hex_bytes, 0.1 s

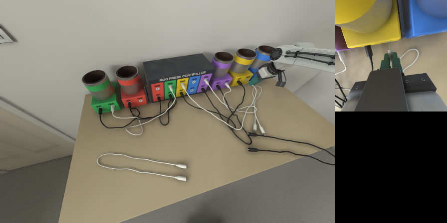R 509 444 529, -9 94 32, 96 0 27, 11. Base. Head -14 54. Camera 497, 0 81 58, 100 0 0

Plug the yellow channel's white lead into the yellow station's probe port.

82880080980283D81FFFE800800800800800
